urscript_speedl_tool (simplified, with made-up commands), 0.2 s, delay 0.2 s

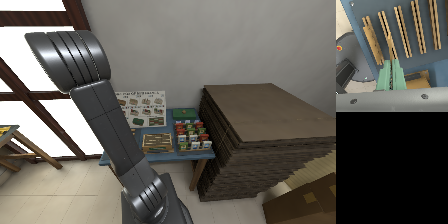R -301 568 444, 0 100 0, 13 0 99, 2. Base. Camera 1530, 0 63 77, 100 0 0

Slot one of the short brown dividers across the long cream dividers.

speedl(in_tool([-0.130, 0.104, 0.001, -0.02, -0.03, 1.47]), a=5)
rq_move(255)
set_base([0.000, 0.000, 0.00])
